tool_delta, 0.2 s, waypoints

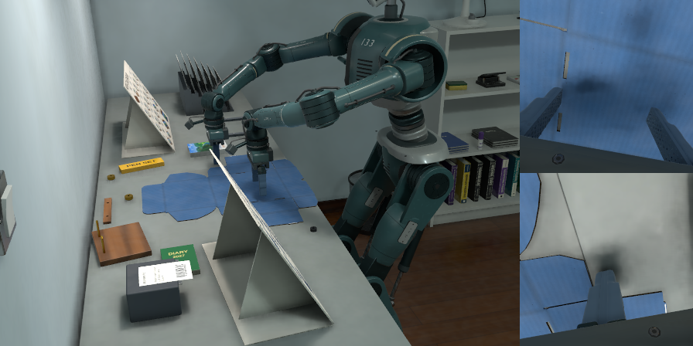R -179 768 1878, 0 100 -2, -19 2 98, 0. L -32 754 1638, 1 100 -1, -20 1 98, 100. Base. Camera 786, -2 40 92, 100 4 0

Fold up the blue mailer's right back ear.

R501500509500500500500 L499499520500500500500 B500500500
